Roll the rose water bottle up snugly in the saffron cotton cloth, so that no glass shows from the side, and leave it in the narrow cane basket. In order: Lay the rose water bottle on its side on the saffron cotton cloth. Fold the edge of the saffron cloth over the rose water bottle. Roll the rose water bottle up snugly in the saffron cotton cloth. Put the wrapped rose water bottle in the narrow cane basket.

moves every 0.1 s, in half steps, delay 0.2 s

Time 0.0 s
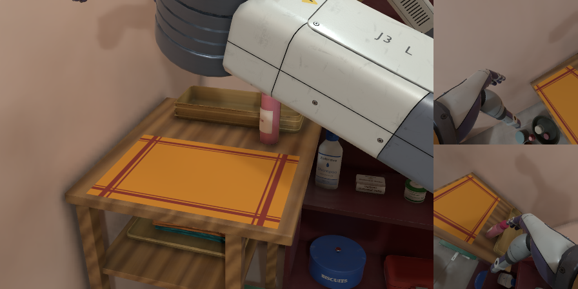C528 R553577495500600500405500530096t515488623i521606624m504606625r487607622l472604602e635585484 L465531427500600500595500470096t515512623i521394624m504394625r487393622l472396602e500517344

hold
L500498500
R500502500e503498495 L500492500e500492500
Re505496491 L500484500e500484500
Re508494486 L500476500e500476500
Re509492484 L500472500e500470500
Re511488481 L500466500e498464499
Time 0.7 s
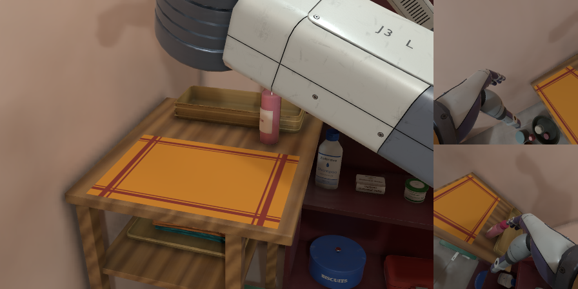C528 R553577495500600500405500530096t515488623i521606624m504606625r487607622l472604602e635585484 L465530427500600500595500470096t515512623i521394624m504394625r487393622l472396602e500516345

Re510486478 L500462500e498462499
Re511484476 L500460500e498460499
Re514482476 L500458500e500460500
Re513482477 L500460500e500460500
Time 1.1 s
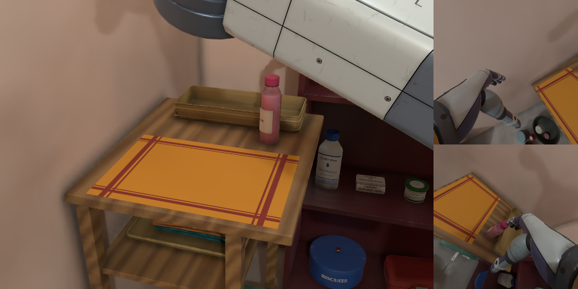C528 R553577495500600500405500530096t515488623i521606624m504606625r487607622l472604602e637582480 L465522427500600500595500470096t515512623i521394624m504394625r487393622l472396602e500509344

Re512482479 L500462500e500462500
Re509484480 L500466500e500466500
Re507486483 L500472500e498472499
R500498500e507488488 L500480500e500478500
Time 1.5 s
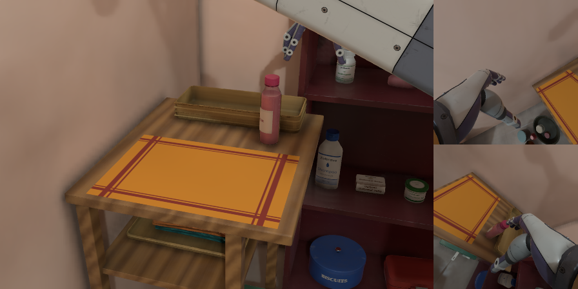C528 R553577495500600500405500530096t515488623i521606624m504606625r487607622l472604602e640579475 L465513427500600500595500470096t515512623i521394624m504394625r487393622l472396602e500500345

Re504490493 L500486500e500486500
L500492500
hold
hold
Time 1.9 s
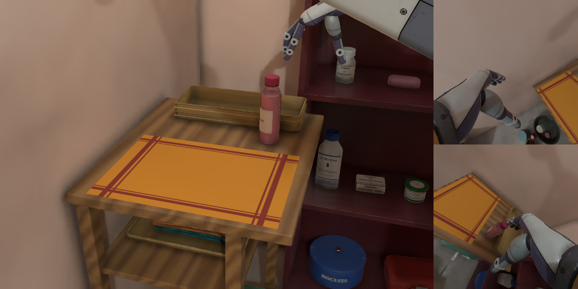C528 R553577495500600500405500530096t515488623i521606624m504606625r487607622l472604602e641576472 L465509427500600500595500470096t515512623i521394624m504394625r487393622l472396602e500495344

hold
R501500503495506509500t500504501i500496501m500495500r500495500l500497502
R502502508489512517500t500512501i500488501m500488500r500488500l500491505
R504506514483520527500t500511501i500491501m500488500r500488500
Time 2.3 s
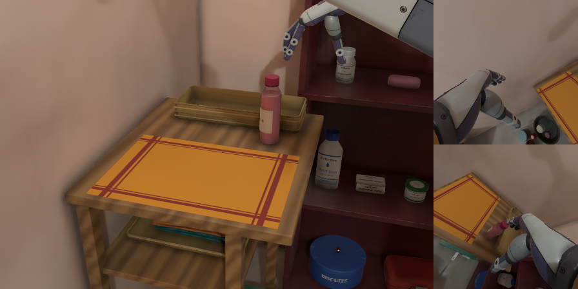C528 R553577495499600500405499531096t515488623i521606624m504606625r487607622l472604602e641576472 L465509427500600500595500470096t515512623i521394624m504394625r487393622l472396602e500495345

R505508519479526534500t500506500m500495500r500495500l500497502
R507512520475528537500t500501500r500498500l501498501
R508516518475528537500t500507501i500495500m500498500r500499500
R509522517473530536500t500501500i500498500m500498500
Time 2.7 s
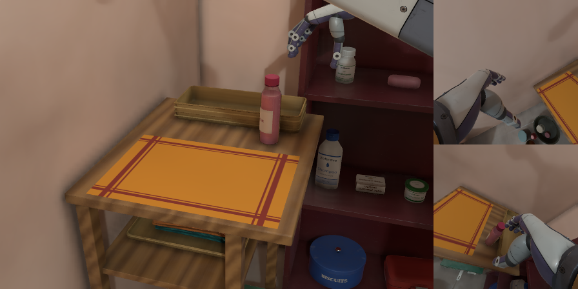C528 R553578497478597488412485546081t515499624i521596626m504595625r488595622l472597606e641585463 L465509427500600500595500470096t515512623i521394624m504394625r487393622l472396602e500495345

R510524515473530536500t500507500i500498500
R510528515473530536500t500498500i500501500
R510532515472530535500t500498500
R509532512472530535500
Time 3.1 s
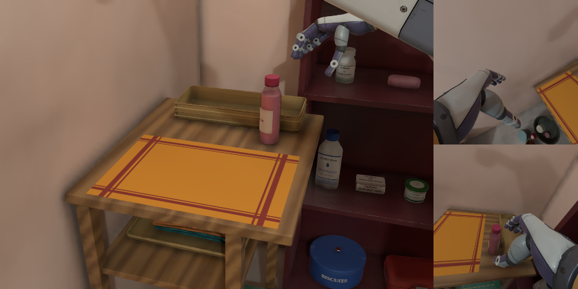C528 R554582500450584478430475567075t515504625i521593626m504594625r488594622l473595607e639596447 L465509427500600500595500470096t515512623i521394624m504394625r487393622l472396602e500495345

R506534510472530535500
R503536506472532535500
R502536505471532532500
R498534503471532532500
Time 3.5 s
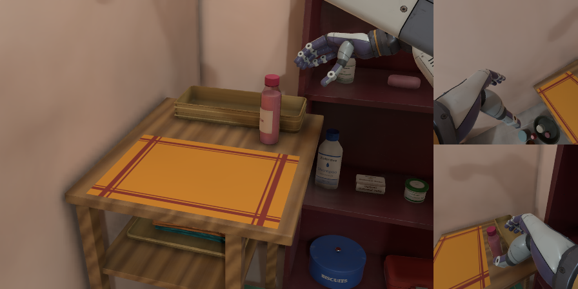C528 R555588503426563477453476585078t515501625i521593626m504594625r488594622l473595607e632604430 L465508427500600500595500470096t515512623i521394624m504394625r487393622l472396602e500495345

R494534503471532532500
R490532501472532530500e463508434
R487528499474528527500e491500447
R488522498479522521500e507496463
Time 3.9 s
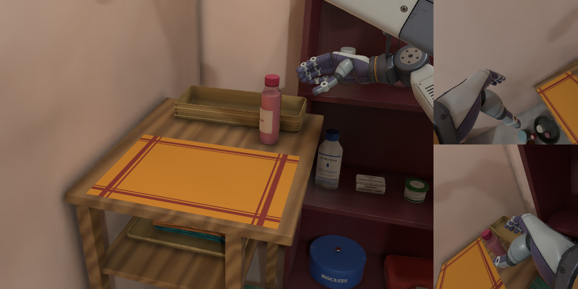C528 R554594504411542484476486596078t515501625i521593626m504594625r488594622l473595607e622608414 L465508427500600500595500470096t515512623i521394624m504394625r487393622l472396602e500495345

R489514499484518516500e510496474
Re508496486
R498502499
R498500499500500500500
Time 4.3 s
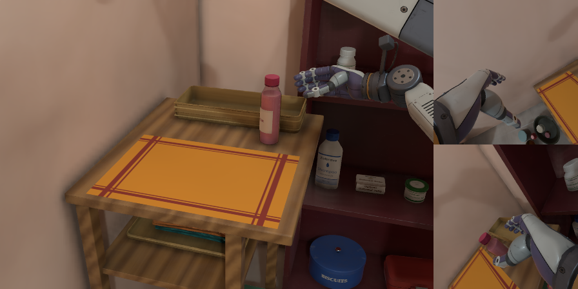C528 R551598504403525494494499600078t515501625i521593626m504594625r488594622l473595607e622608406 L465508427500600500595500470096t515512623i521394624m504394625r487393622l472396602e500495345

hold
R497502501
R486510501e510500506
R472520501e519498511
R457532499e521498516
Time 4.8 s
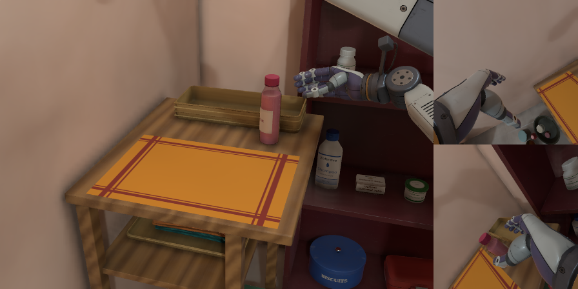C528 R551598504403524495495500600078t515501625i521593626m504594625r488594622l473595607e622608405 L465509427500600500595500470096t515512623i521394624m504394625r487393622l472396602e500495344

R447536500e518498521
R441534499e514498528
R444526499e509498530
R454520497e506500526
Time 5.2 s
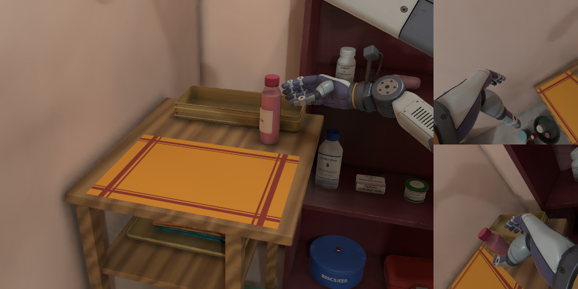C528 R542604504403524495495500600078t515501625i521593626m504594625r488594622l473595607e626607409 L465508427500600500595500470096t515512623i521394624m504394625r487393622l472396602e500495345

R464512498e504500521
R480506498e502500513
Re501500503
hold
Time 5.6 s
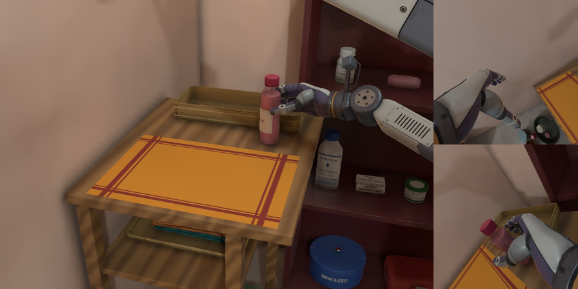C528 R533608504403524495495500600078t515501625i521593626m504594625r488594622l473595607e627607415 L465509427500600500595500470096t515512623i521394624m504394625r487393622l472396602e500495345

hold
Rt500510500i500489500m500488500r500488500l500489502
hold
Rt500510500i500489500m500488500r500488500l500489501
Rt500509500i500489500m500488500r500488500l500487500
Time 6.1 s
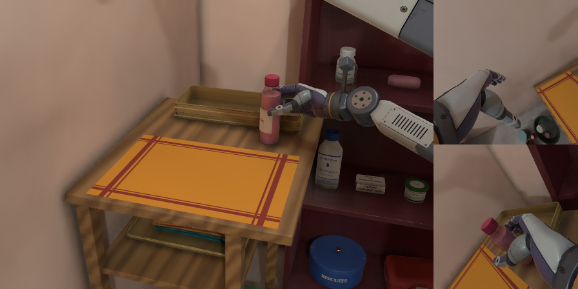C528 R531609504403524495495500600074t515502625i521591626m504592625r488592622l473593608e627607415 L465508427500600500595500470096t515512623i521394624m504394625r487393622l472396602e500495345

Rt500509500i500488500m500488500r500488500l500488500
Rt500509500i500489500m500493500r500494500l500495500
Rt500501500m500504500r500504500l500497500
Rt501511498i500495499m500497499r500497499l500497500
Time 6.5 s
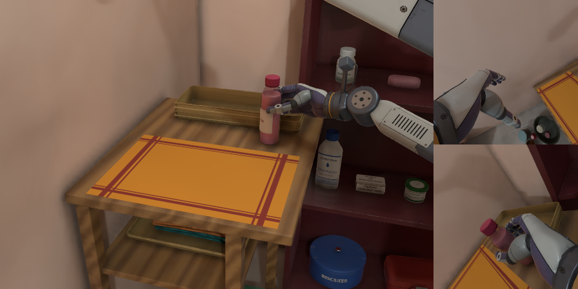C528 R531609504403524495495500600046t515515625i521575626m504575626r488576622l473575609e627607415 L465508427500600500595500470096t515512623i521394624m504394625r487393622l472396602e500495345

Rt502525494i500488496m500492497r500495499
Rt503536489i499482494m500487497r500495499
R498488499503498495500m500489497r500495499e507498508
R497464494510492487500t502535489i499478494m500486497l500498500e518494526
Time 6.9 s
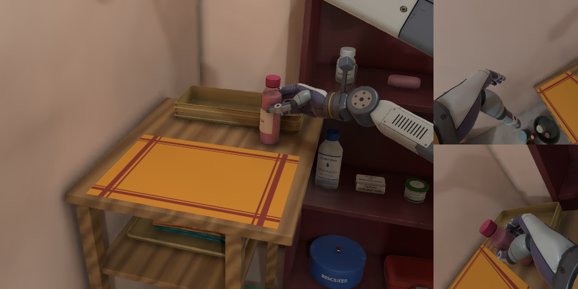C528 R531609504403524495495500600040t515518624i521571626m504574625r487576622l473571609e627607415 L465509427500600500595500470096t515512623i521394624m504394625r487393622l472396602e500495345

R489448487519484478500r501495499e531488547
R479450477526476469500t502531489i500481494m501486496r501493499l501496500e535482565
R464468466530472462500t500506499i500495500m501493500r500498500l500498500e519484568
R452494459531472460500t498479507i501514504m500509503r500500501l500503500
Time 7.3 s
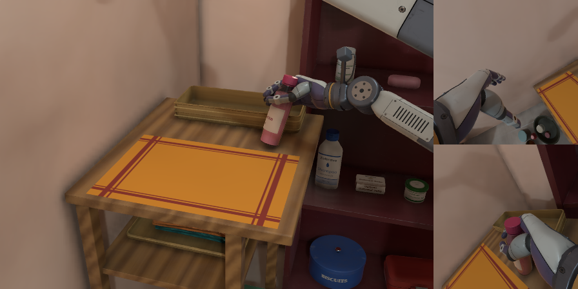C528 R531605503405531493491495600010t517537620i520559622m504566624r487572621l472571609e631606420 L465509427500600500595500470096t515512623i521394624m504394625r487393622l472396602e500495345

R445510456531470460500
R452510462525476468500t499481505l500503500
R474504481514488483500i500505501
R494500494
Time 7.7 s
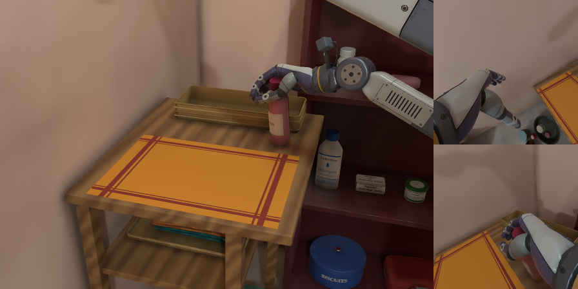C528 R522601494422560484465478591018t515532623i521564625m504566625r488570621l472571609e632603432 L465509427500600500595500470096t515512623i521394624m504394625r487393622l472396602e500495344

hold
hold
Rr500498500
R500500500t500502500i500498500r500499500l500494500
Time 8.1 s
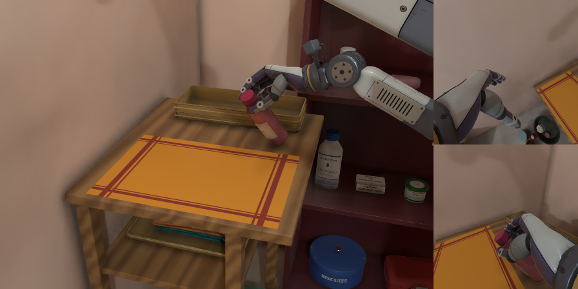C528 R518602491427567485459476588031t516523624i521569626m504569625r488571622l472572609e630603435 L465509427500600500595500470096t515512623i521394624m504394625r487393622l472396602e500495344

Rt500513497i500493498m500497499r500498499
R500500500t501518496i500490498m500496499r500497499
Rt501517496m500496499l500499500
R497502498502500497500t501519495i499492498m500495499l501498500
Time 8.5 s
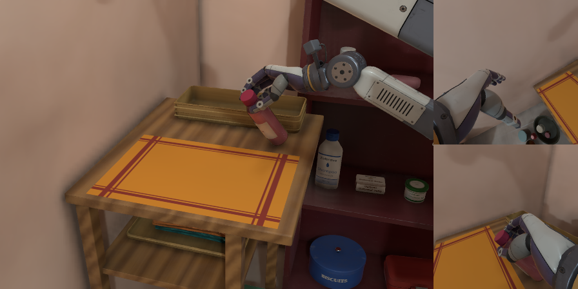C528 R518602491427567484459476588026t516526624i521566625m504568625r488571622l472567609e630603435 L465509427500600500595500470096t515512623i521394624m504394625r487393622l472396602e500495344

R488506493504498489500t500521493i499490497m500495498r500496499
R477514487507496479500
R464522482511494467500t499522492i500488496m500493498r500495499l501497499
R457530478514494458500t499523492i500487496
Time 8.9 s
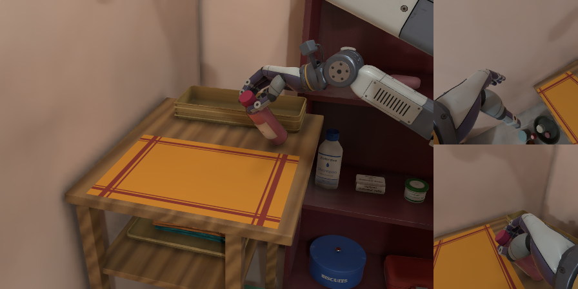C528 R517603490431571485457476587022t517529624i521565625m504567625r487571622l472567609e628604436 L465508427500600500595500470096t515512623i521394624m504394625r487393622l472396602e500495344

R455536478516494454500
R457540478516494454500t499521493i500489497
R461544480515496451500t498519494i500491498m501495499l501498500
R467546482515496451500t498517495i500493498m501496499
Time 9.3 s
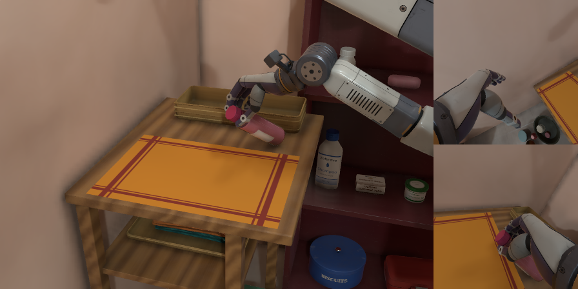C528 R509611486456589491446482582021t517529624i521564625m504566625r487571622l472567609e617605441 L465509427500600500595500470096t515512623i521394624m504394625r487393622l472396602e500495345

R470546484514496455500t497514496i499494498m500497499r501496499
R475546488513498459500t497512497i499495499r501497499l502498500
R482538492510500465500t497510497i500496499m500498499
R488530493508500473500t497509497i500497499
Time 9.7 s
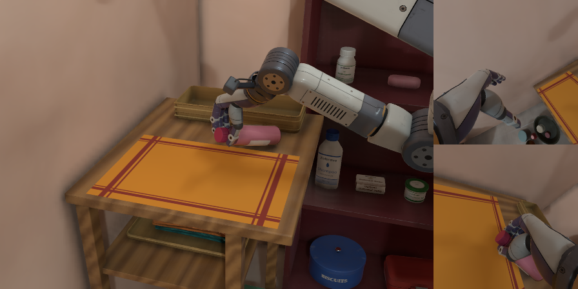C528 R504621483489599501440492579022t517528624i521564625m504566625r487571622l472567609e602604446 L465509427500600500595500470096t515512623i521394624m504394625r487393622l472396602e500495345

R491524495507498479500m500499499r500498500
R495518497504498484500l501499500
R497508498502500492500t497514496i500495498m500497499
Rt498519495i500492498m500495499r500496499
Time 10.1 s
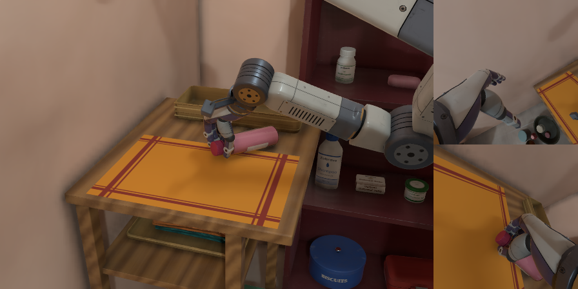C528 R502627482507600507439499579023t516527624i521564625m504566625r488571621l472567609e593603447 L465509427500600500595500470096t515512623i521394624m504394625r487393622l472396602e500495345

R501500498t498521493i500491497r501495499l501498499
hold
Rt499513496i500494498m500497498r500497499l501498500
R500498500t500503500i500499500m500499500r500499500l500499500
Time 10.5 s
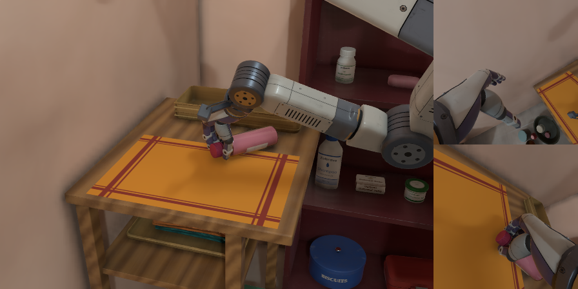C528 R502629482510599508439500579021t516529624i521564625m504566625r487571622l472568609e591602447 L465509427500600500595500470096t515512623i521394624m504394625r487393622l472396602e500495345

Rt500498500i500502500m500502500r500502500l500502501
Rt500496500i500504500m500504500r500504500l500504500
Rt499494500i500508500m500508500r500507500l500507500
Rt499479500i500522500m500518500r500515500l500519500
Rt499479500i500523500m500518500l500518500
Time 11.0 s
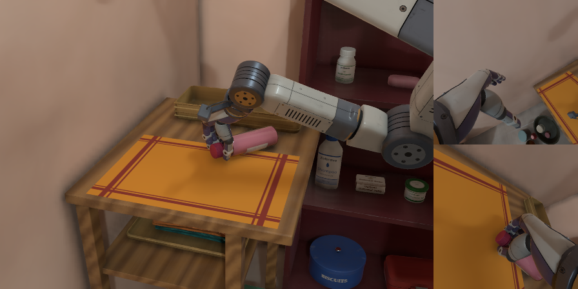C528 R502629482510599508439500579026t517526624i521566625m504568625r488573622l472570610e592602447 L465509427500600500595500470096t515512623i521394624m504394625r487393622l472396602e500495344

Rt499486500i500514500l501513499
Rm500505500
hold
R503500502501502498500t500501500i500499500
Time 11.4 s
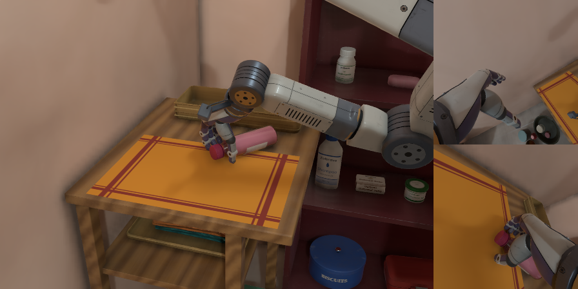C528 R502628482510599508439500579064t516507624i521587625m504585625r488587622l471588610e591602447 L465508427500600500595500470096t515512623i521394624m504394625r487393622l472396602e500495344

R514498508503506495500
R524496514507508492500
R533496518508510490500
R535500519508510490500
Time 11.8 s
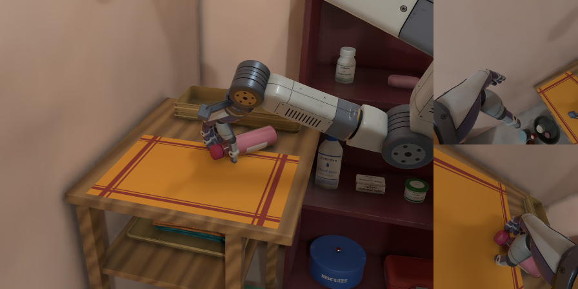C528 R503628483512599508440500580067t515506624i521588625m504588625r488588622l472590609e591602447 L465509427500600500595500470096t515512623i521394624m504394625r487393622l472396602e500495344

R530502516505510491500
R523504513504506493500
R512504507502504497500
hold
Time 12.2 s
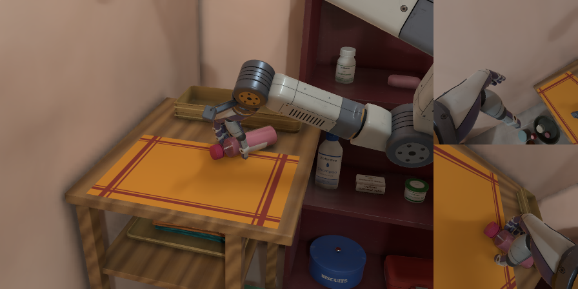C528 R509628486518598512445500584066t515506624i521588625m504588625r488588622l472590609e594602448 L465508427500600500595500470096t515512623i521394624m504394625r487393622l472396602e500495344

hold
Rt500503500i500496500m500498500r500498500l500499500
Rt500513500i500487500m500488500r500488500l500489500
Ri500487500l500489500
Rt500512500i500488500m500488500r500488500l500489500
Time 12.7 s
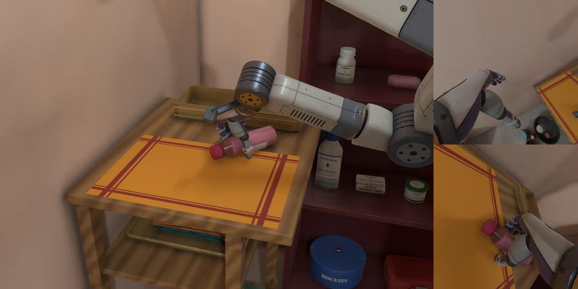C528 R512629488520597513447500585065t515507624i521587625m504587625r488588622l472589609e594602448 L465508427500600500595500470096t515512623i521394624m504394625r487393622l472396602e500495344

Rt500509500i500496500m500495500r500495500l500496500
Rt500501500i500499500m500500499r500499500l500495500
Rt501516497i500493499m500497499r500497499
Rt502529492i499486497m500493498r500496499
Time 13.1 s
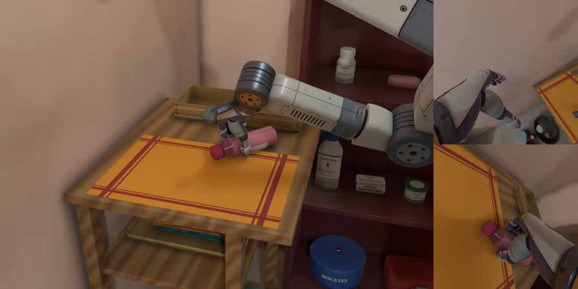C528 R511629488520597513447500585044t515517625i521575625m504576625r487576622l472577609e594602448 L465509427500600500595500470096t515512623i521394624m504394625r487393622l472396602e500495344

Rt503536489i499482496m500490498r500495499
R500484500t502533489i499481495
R501462498t502535488i500478494m501487497r501494499l500497500
R487448486500488500500
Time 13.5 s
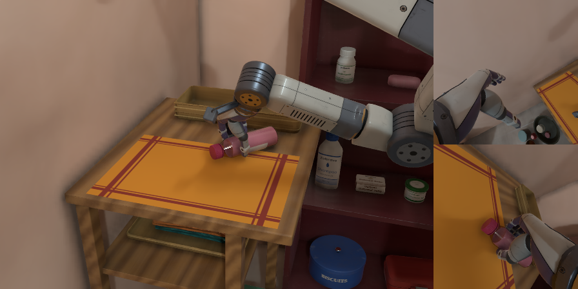C528 R512629488521597513447500585040t516520624i521575625m504576625r487576622l472573609e594602448 L465509427500600500595500470096t515512623i521394624m504394625r487393622l472396602e500495344

R469448465500474500500t501534489
R452464446500460500500
R443482434500452500500e483492509
R439496429500448500500
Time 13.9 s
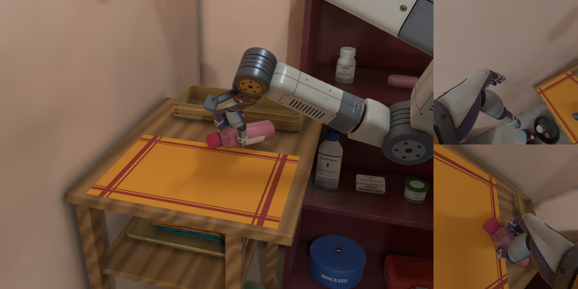C528 R509620484519597514440500580040t517520624i521574625m504576626r488575622l472571609e592601450 L465509427500600500595500470096t515512623i521394624m504394625r487393622l472396602e500495344

R438496431500448500500t500535488i499479495
R441502433500448500500
R443506434500450500500
R460524453500464500500
